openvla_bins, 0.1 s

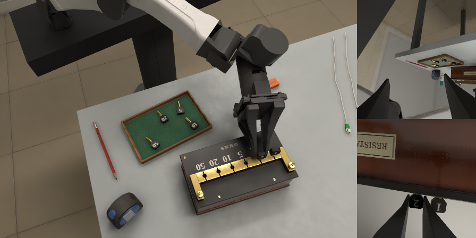R 166 64 587, 8 94 -33, 100 -8 0, 19. L 58 -396 796, -41 89 21, 90 43 -4, 75. Camera 648, -5 -50 -87

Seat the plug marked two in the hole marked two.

128 128 128 128 128 128 30 128 128 128 128 128 128 255
